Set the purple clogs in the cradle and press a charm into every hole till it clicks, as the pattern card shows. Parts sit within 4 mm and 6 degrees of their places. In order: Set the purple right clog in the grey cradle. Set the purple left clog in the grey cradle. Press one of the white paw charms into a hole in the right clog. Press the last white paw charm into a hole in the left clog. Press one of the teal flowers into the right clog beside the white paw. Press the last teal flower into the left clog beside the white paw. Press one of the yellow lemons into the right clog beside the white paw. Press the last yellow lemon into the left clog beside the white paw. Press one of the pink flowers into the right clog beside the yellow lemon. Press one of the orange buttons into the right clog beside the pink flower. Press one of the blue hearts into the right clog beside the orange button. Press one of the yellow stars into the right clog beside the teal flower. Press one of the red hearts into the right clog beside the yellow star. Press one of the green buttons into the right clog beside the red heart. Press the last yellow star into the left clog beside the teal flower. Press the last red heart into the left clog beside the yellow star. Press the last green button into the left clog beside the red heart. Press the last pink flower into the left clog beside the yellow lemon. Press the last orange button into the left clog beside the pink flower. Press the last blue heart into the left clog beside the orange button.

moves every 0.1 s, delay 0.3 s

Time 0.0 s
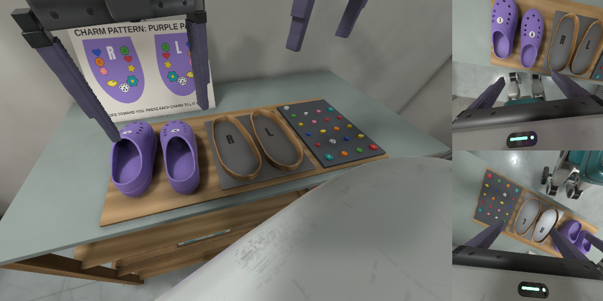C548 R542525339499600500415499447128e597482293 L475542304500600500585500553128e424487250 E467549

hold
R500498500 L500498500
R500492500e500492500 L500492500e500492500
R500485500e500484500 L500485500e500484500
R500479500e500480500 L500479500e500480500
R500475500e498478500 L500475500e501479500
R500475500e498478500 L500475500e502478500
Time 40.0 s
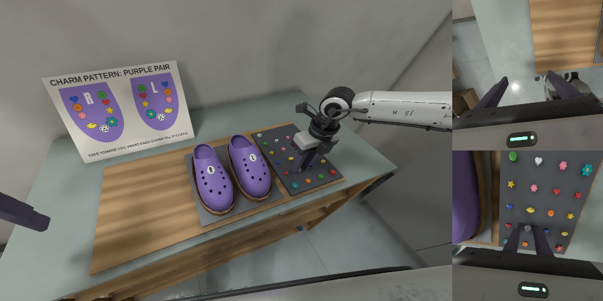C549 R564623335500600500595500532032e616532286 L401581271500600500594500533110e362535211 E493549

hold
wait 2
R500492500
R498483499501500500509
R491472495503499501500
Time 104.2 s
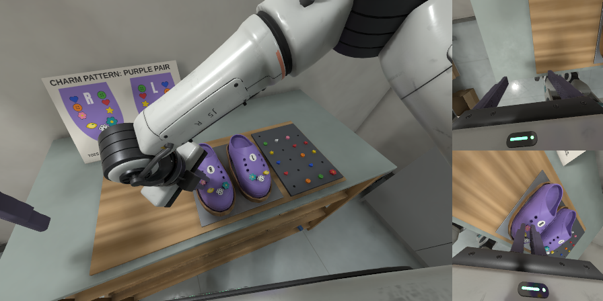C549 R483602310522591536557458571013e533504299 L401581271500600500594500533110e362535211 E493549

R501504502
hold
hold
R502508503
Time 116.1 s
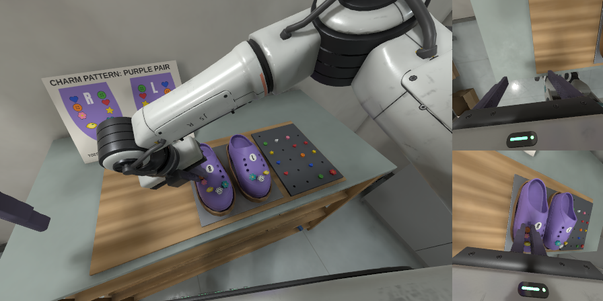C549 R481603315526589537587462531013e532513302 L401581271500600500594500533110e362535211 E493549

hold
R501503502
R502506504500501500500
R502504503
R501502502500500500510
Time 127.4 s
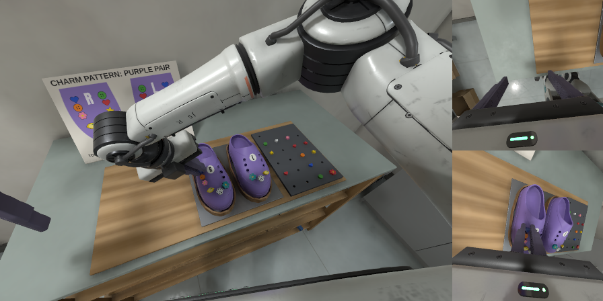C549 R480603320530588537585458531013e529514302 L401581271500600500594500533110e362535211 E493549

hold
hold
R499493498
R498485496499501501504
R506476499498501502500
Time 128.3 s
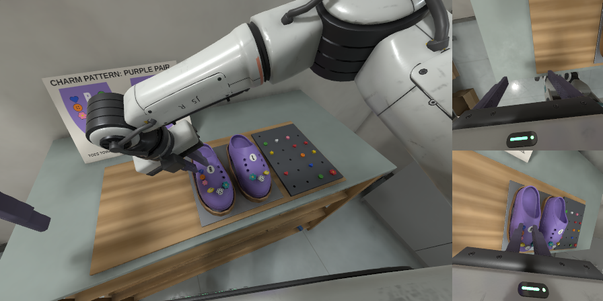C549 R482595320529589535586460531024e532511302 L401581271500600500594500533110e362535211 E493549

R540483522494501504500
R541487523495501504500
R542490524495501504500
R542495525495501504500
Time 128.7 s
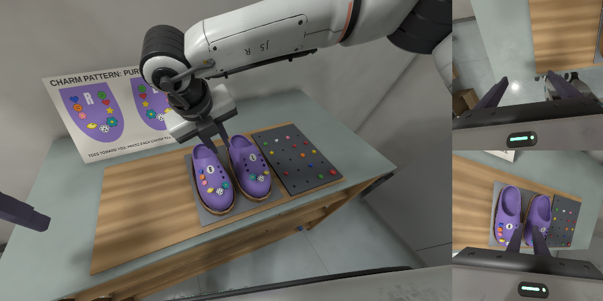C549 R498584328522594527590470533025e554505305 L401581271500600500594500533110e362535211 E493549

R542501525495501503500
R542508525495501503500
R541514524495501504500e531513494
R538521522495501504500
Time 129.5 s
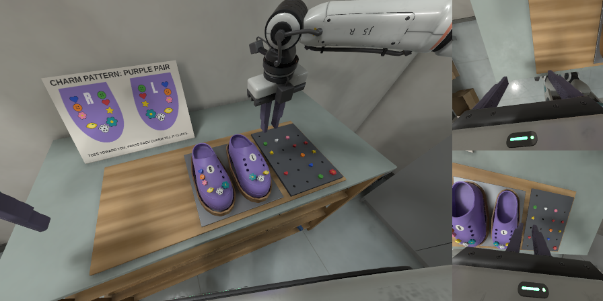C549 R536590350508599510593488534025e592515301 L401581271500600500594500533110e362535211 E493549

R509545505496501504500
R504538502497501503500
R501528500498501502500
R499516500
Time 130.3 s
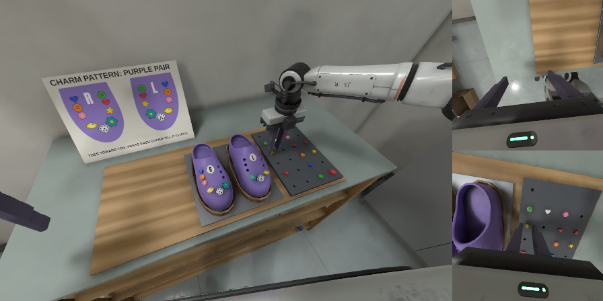C549 R543618354500600500595500532025e594531302 L401581271500600500594500533110e362535211 E493549

hold
R500500500
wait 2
R500506500
R500511500
R499512499
R500509499e498500501
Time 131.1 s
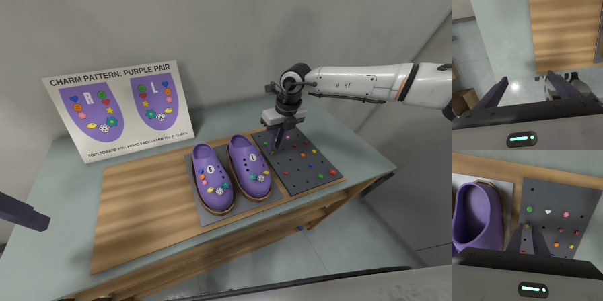C549 R543618354500600500595500532025e595531302 L401581271500600500594500533110e362535211 E493549

R500506500
hold
hold
R500500499500500500475
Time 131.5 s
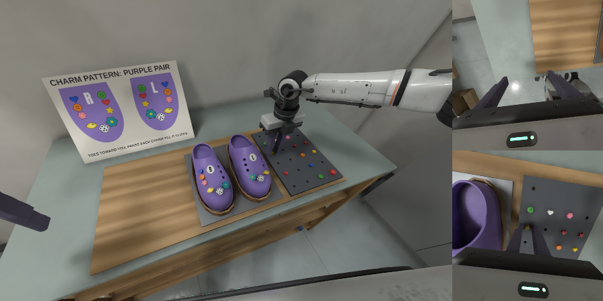C549 R543623354500600500595500532025e594533303 L401581271500600500594500533110e362535211 E493549

hold
hold
hold
hold
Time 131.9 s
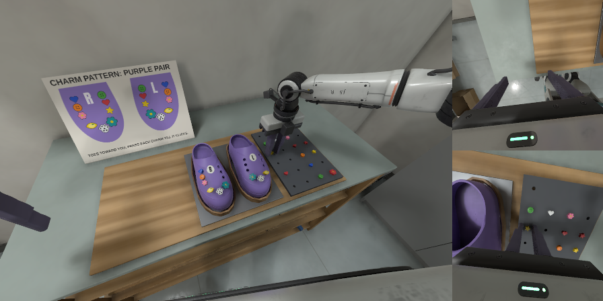C549 R543623354500600500595500532025e594533303 L401581271500600500594500533110e362535211 E493549

hold
hold
hold
R500492500
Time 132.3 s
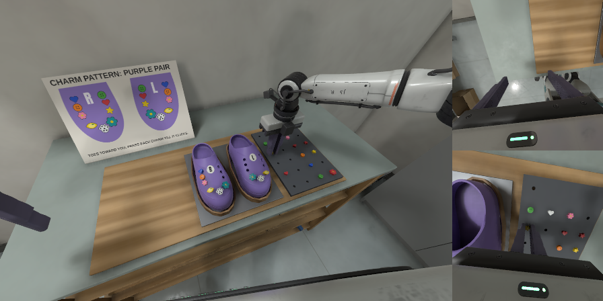C549 R543623354500600500595500532013e594533303 L401581271500600500594500533110e362535211 E493549

R499482500500500501509
R497468498501500504500
R493458494502501506500
R487454488502501507500
R481456482501500508500
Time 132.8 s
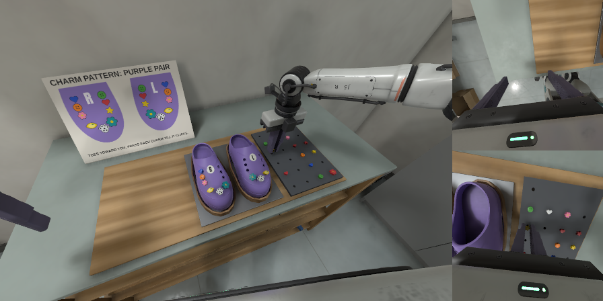C549 R542615353497600501595502532013e596529301 L401581271500600500594500533110e362535211 E493549

R475463475501500508500
R470471469501501508500
R467480465501501508500
R464487463501500508500e505493495
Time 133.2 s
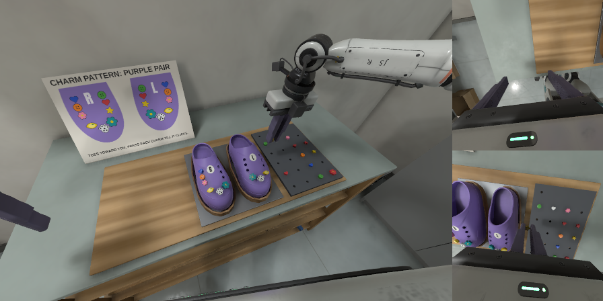C549 R536598347487599504594511532014e602524297 L401581271500600500594500533110e362535211 E493549

R463495463502500508500e501495498
R462501463501500508500e499499501
R463508465501500509500e495503504
R465513468501500508500
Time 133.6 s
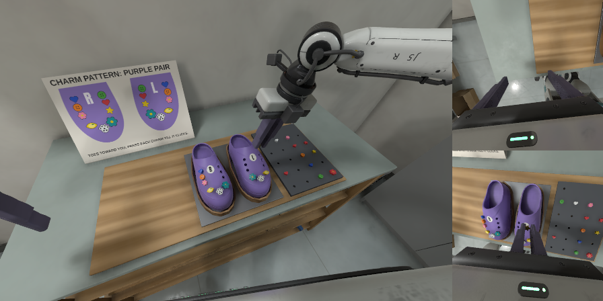C549 R519590330474596508592522531014e605520294 L401581271500600500594500533110e362535211 E493549

R472516477501500507500
R480516487501501505500
R489511494
R496504499500500501500
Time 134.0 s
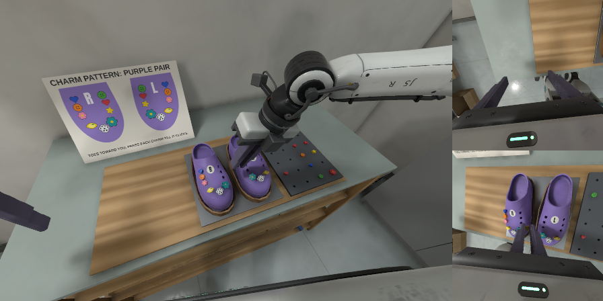C549 R504595316464593510590531531014e602522297 L401581271500600500594500533110e362535211 E493549

hold
R501501501
hold
R500500500
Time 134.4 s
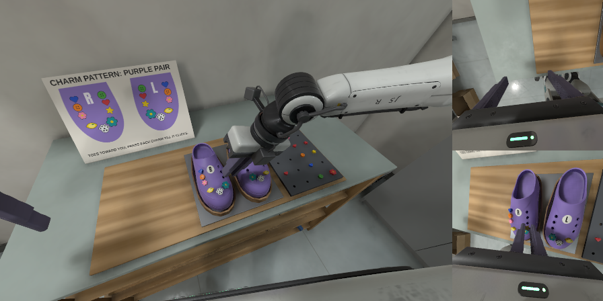C549 R501598315462592511589534531014e600523298 L401581271500600500594500533110e362535211 E493549

hold
R500500500
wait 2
R497506501500500500490
R494511502
R493512502500499500500
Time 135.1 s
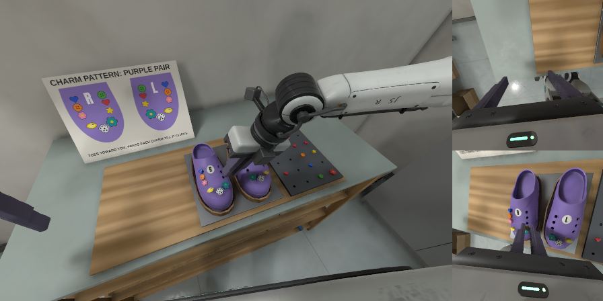C549 R501598315462592511589534531014e600523298 L401581271500600500594500533110e362535211 E493549

R493512502
R495512502
R496510501
R497506500
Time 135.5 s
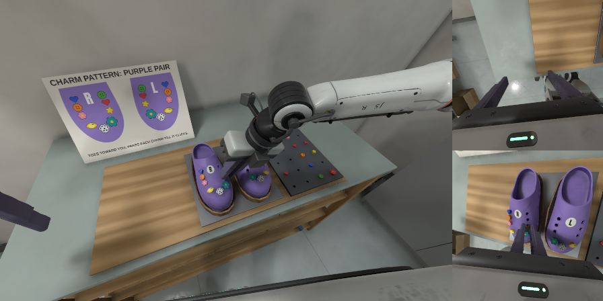C549 R498603316462592510589534532013e597526300 L401581271500600500594500533110e362535211 E493549

hold
hold
R496507501
R495511501
hold
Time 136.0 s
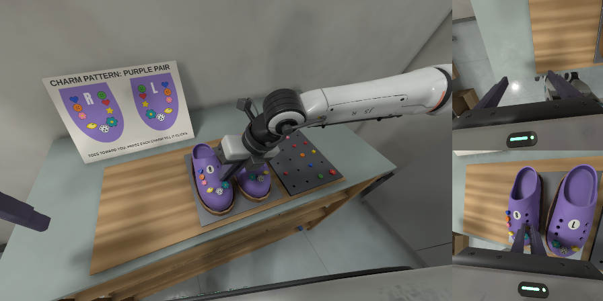C549 R497605316462592511589533532013e596527301 L401581271500600500594500533110e362535211 E493549

R496509501
R499502500
R502496499500500500500
R502494499e502494498
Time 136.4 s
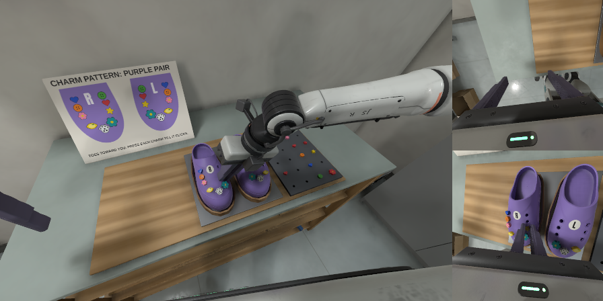C549 R497606317461592511589534532013e596528302 L401581271500600500594500533110e362535211 E493549

R501494499
R501497500
hold
hold
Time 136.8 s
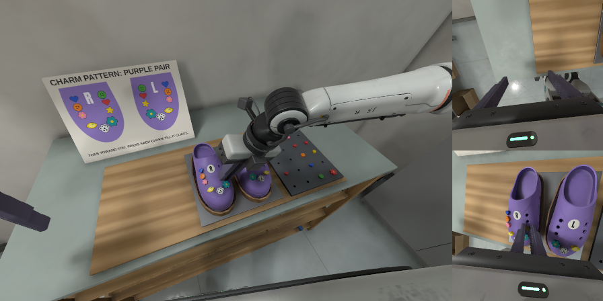C549 R498604316462592511589534532013e597526301 L401581271500600500594500533110e362535211 E493549

hold
hold
R499504501
R499509501
R500507500
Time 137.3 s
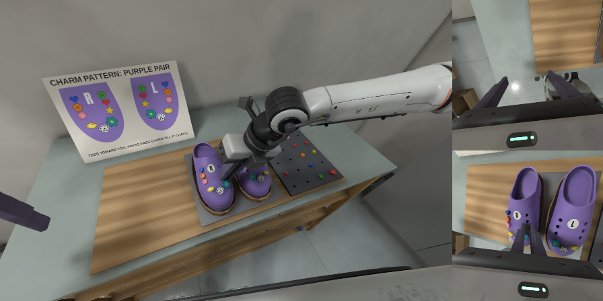C549 R498604316461592510589534532013e597526300 L401581271500600500594500533110e362535211 E493549

R500503500500501500510
R500503500500500500508
hold
hold
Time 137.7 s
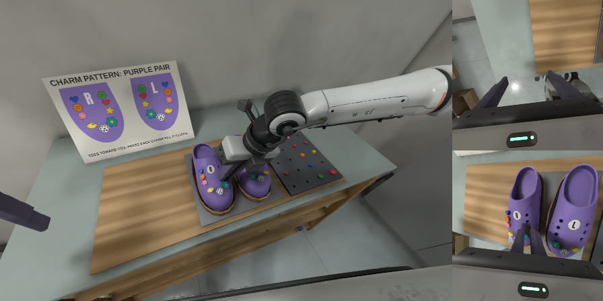C549 R497606316461591511589534532013e597527301 L401581271500600500594500533110e362535211 E493549

hold
hold
hold
hold
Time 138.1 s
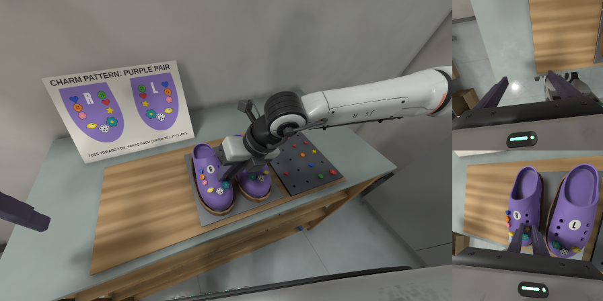C549 R497606316461591511588534532021e597527301 L401581271500600500594500533110e362535211 E493549

R504494499499501498500
R511486500499501497504
R524479504499500495500
R538476509498499493500
R547481513497499491500e522488483
R552490515497499490500e520492483
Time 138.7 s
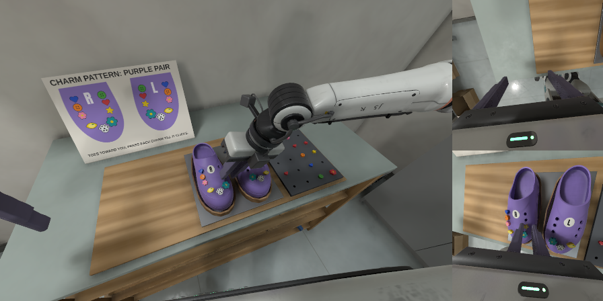C549 R501602316464593510590532531021e598526300 L401581271500600500594500533110e362535211 E493549

R553498517497499490500e520498484
R553504517497499490500e517500486
R551513517498500490500
R548523516498500490500
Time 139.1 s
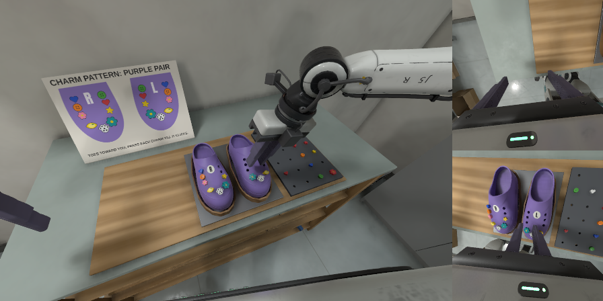C549 R525595323477597506593520532025e610521291 L401581271500600500594500533110e362535211 E493549

R540533513498499490500
R530540509498499491500
R517538505498500492500
R507530502499500494500
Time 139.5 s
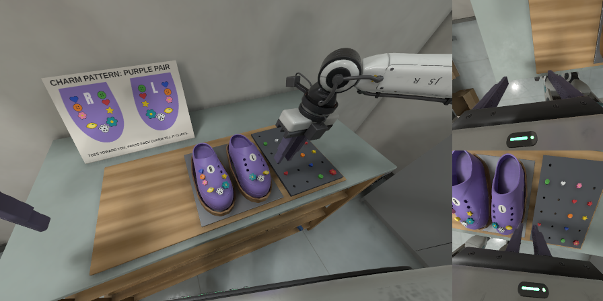C549 R546604330491600502594508532025e614524288 L401581271500600500594500533110e362535211 E493549

R503517500
R501507500
hold
hold
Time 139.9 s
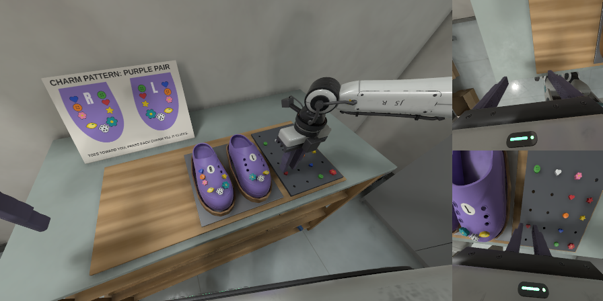C549 R551617331500600500595500532025e611529291 L401581271500600500594500533110e362535211 E493549

hold
R500500500
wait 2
R500506500
R500511500
R500512500
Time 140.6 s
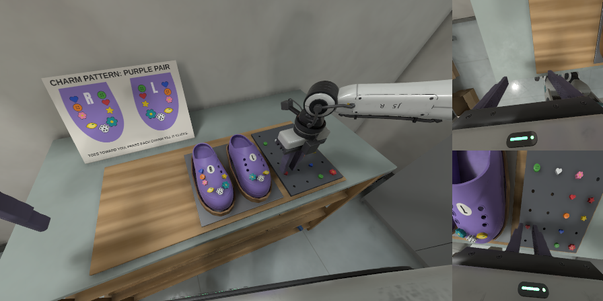C549 R551618331500600500595500532025e611529291 L401581271500600500594500533110e362535211 E493549

R500509500e496499503
R500505500e497497502
R500501501500500500500e499501501
hold
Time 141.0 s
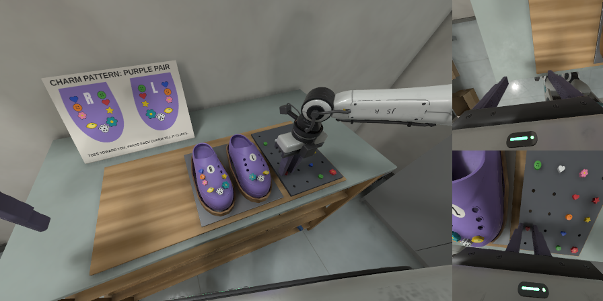C549 R551623331500600500595500532025e610530292 L401581271500600500594500533110e362535211 E493549

R500500500500500500475
hold
R500500500
hold
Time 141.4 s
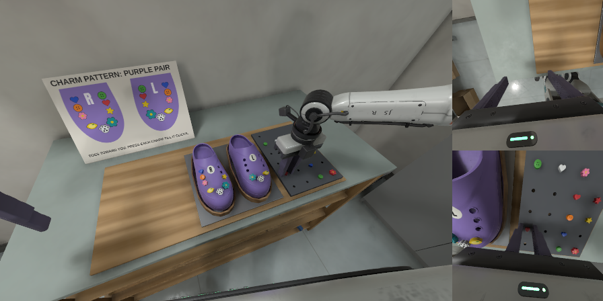C549 R551623331500600500595500532025e610530292 L401581271500600500594500533110e362535211 E493549

hold
hold
hold
hold
R500492500
